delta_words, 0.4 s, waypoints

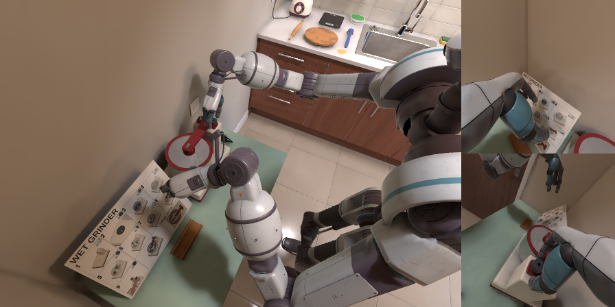R -42 763 735, 0 100 1, -45 1 -89, 32, tips 21 22 153, 22 94 154, 9 54 93. L -137 666 366, -36 82 45, 80 2 60, 45, tips 21 -13 153, 21 -103 155, 9 -54 93. Base. Camera 1030, 4 81 59, 100 -4 0

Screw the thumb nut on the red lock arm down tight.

R up 7 away 22 tipaway 0 close 1t501501500i500499500m500500500 L right 0 tipaway 0 close 1t499499500i501500500m500500500 B500500500
